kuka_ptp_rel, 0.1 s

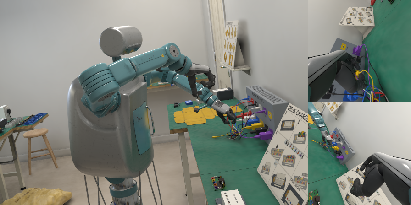R joints -40 116 71 127 98 -45 23, 442 -151 1173, 19 18 -97, 68 68 26, 18, tips 17 24 106, 17 70 108, 7 43 74. L joints 85 83 -103 117 41 -21 15, 489 353 902, 38 15 -91, -71 68 -18, 7, tips 18 -31 106, 18 -63 108, 6 -43 74. Torso joints 299. Base. Camera 600 -1437 1424, -26 94 -20, 96 24 -15

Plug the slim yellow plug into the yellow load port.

R: GRIP(17.7)
L: PTP_REL {A1 -2.37, A2 0.93, A3 1.51, A4 2.70, A5 -7.13, A6 -4.05, A7 11.68}
